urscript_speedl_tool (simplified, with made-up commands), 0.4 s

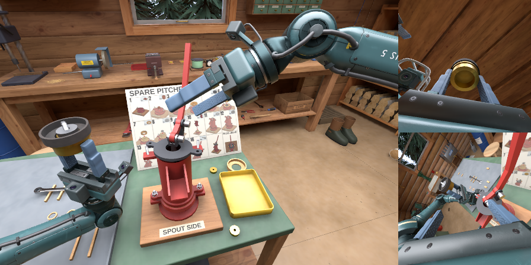R -19 150 301, -84 54 0, 32 51 80, 104. L -229 206 262, 0 -100 0, -95 0 30, 58. Base. Head -11 34. Camera 508, 0 57 82, 100 0 0

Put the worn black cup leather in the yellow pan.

right: speedl(in_tool([0.088, -0.139, 0.111, -0.78, -0.51, 0.01]), a=5)
right: rq_move(13)
left: speedl(in_tool([0.000, 0.000, 0.000, 0.00, 0.00, 0.00]), a=5)
left: rq_move(144)
set_base([0.000, 0.000, 0.000])
set_head([0.00, 0.00])
